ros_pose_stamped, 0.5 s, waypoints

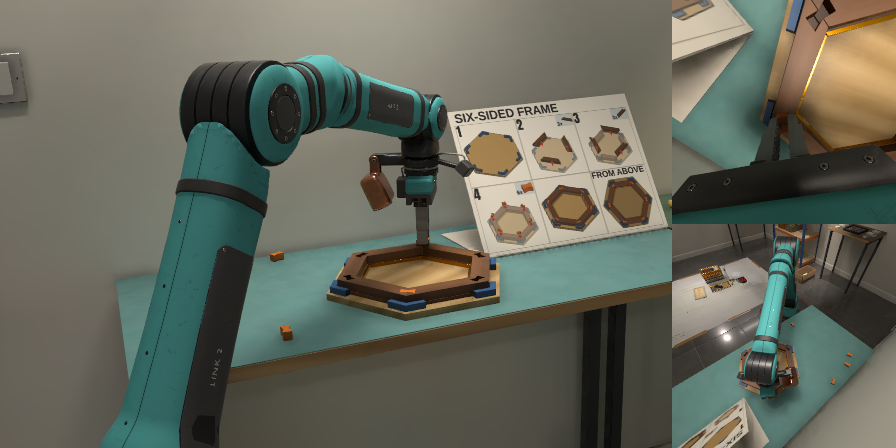R 761 -461 52, 0 1 -100, -96 30 0, 13. Camera -580 -197 455, 96 -7 -26, -9 -99 -6
pose: {position: {x: 0.7614, y: -0.4611, z: 0.0520}, orientation: {x: -0.594, y: 0.805, z: 0.003, w: 0.001}}
gripper: {position: 0.0127}

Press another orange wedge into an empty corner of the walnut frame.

pose: {position: {x: 0.7618, y: -0.4608, z: 0.0472}, orientation: {x: -0.595, y: 0.803, z: 0.001, w: 0.002}}
gripper: {position: 0.0000}
